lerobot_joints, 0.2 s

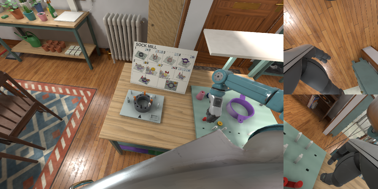R joints 7 62 -24 82 87 -99 -142, 236 -460 907, 0 1 -100, -80 59 1, 15, tips 15 25 124, 15 68 125, 6 43 74. L joints -45 15 -1 66 2 -56 0, -258 381 718, -95 20 -25, -27 -9 96, 96, tips 15 12 123, 21 -106 124, 4 -106 125. Torso joints 457. Base. Head -21 54. Camera 96 -26 1505, 55 -21 -81, -36 -93 0
{"right_j1.pos": 6.7, "right_j2.pos": 62.4, "right_j3.pos": -23.9, "right_j4.pos": 82.0, "right_j5.pos": 87.1, "right_j6.pos": -99.0, "right_j7.pos": -142.2, "right_grip.pos": 16, "right_thumb_x.pos": 15.1, "right_thumb_y.pos": 25.4, "right_thumb_z.pos": 124.5, "right_index_x.pos": 15.1, "right_index_y.pos": 68.1, "right_index_z.pos": 125.4, "right_middle_x.pos": 6.4, "right_middle_y.pos": 43.0, "right_middle_z.pos": 73.6, "left_j1.pos": -45.3, "left_j2.pos": 14.6, "left_j3.pos": -1.1, "left_j4.pos": 65.9, "left_j5.pos": 1.9, "left_j6.pos": -56.2, "left_j7.pos": -0.5, "left_grip.pos": 100, "left_thumb_x.pos": 15.2, "left_thumb_y.pos": 12.0, "left_thumb_z.pos": 123.1, "left_index_x.pos": 21.2, "left_index_y.pos": -105.7, "left_index_z.pos": 124.2, "left_middle_x.pos": 4.1, "left_middle_y.pos": -106.2, "left_middle_z.pos": 125.3, "t1.pos": 457.2, "forward.pos": 0.0, "left.pos": 0.0, "turn_left.pos": 0.0, "pan.pos": -20.9, "tilt.pos": 54.0}

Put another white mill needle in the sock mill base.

{"right_j1.pos": 0.7, "right_j2.pos": 65.6, "right_j3.pos": -24.0, "right_j4.pos": 81.3, "right_j5.pos": 86.0, "right_j6.pos": -95.5, "right_j7.pos": -150.8, "right_grip.pos": 16, "right_thumb_x.pos": 15.3, "right_thumb_y.pos": 25.8, "right_thumb_z.pos": 124.4, "right_index_x.pos": 15.2, "right_index_y.pos": 68.2, "right_index_z.pos": 125.3, "right_middle_x.pos": 6.3, "right_middle_y.pos": 43.2, "right_middle_z.pos": 73.5, "left_j1.pos": -45.3, "left_j2.pos": 14.6, "left_j3.pos": -1.0, "left_j4.pos": 65.9, "left_j5.pos": 2.0, "left_j6.pos": -56.3, "left_j7.pos": -0.5, "left_grip.pos": 100, "left_thumb_x.pos": 15.2, "left_thumb_y.pos": 12.0, "left_thumb_z.pos": 123.1, "left_index_x.pos": 21.2, "left_index_y.pos": -105.7, "left_index_z.pos": 124.2, "left_middle_x.pos": 4.1, "left_middle_y.pos": -106.2, "left_middle_z.pos": 125.3, "t1.pos": 457.3, "forward.pos": 0.0, "left.pos": 0.0, "turn_left.pos": 0.0, "pan.pos": -20.8, "tilt.pos": 54.0}
